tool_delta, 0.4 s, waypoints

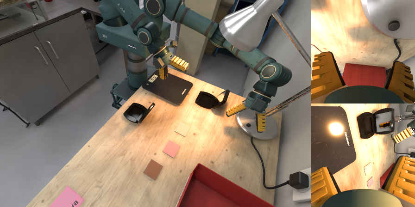R 101 432 500, 61 71 -36, 60 -71 -37, 87. L 349 488 301, -34 81 -48, 81 0 -58, 81. Camera 560, 3 79 62, 100 -3 0

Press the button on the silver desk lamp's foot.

done
